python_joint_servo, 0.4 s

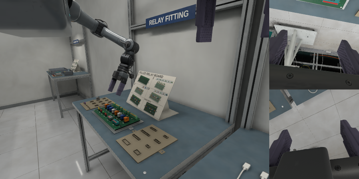R joints -8 131 7 137 -56 24 150, 329 -360 462, 0 0 -100, 0 -100 0, 94. L joints 72 57 -105 110 -77 9 -24, 264 279 205, -49 -14 -86, 27 -96 0, 94. Torso joints 618. Base. Camera 115 -525 443, 31 91 -28, 94 -34 -4
right.servo_j([-0.140, 2.290, 0.116, 2.384, -0.977, 0.423, 2.611])
right.gripper.move(0.094)
left.servo_j([1.261, 0.993, -1.831, 1.919, -1.338, 0.157, -0.411])
left.gripper.move(0.094)
torso.move(0.618)
base.move(0.000, 0.000, 0.000)

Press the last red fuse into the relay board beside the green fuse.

finish()
